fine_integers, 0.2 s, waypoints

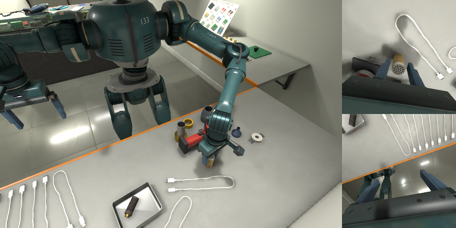R 332 -347 268, 0 0 -100, 0 -100 0, 110. L 542 164 53, -1 1 -100, 25 -97 -1, 46. Base. Camera 824 -105 642, -67 26 -69, 37 93 -1
33237,-34730,26784,31414,0,0,11000,54215,16434,5325,-31081,-3982,116,4566,0,0,0

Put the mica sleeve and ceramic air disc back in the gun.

33234,-34727,26790,31411,5,6,11000,54250,16527,5325,-31082,-3984,82,4566,-2,8,0
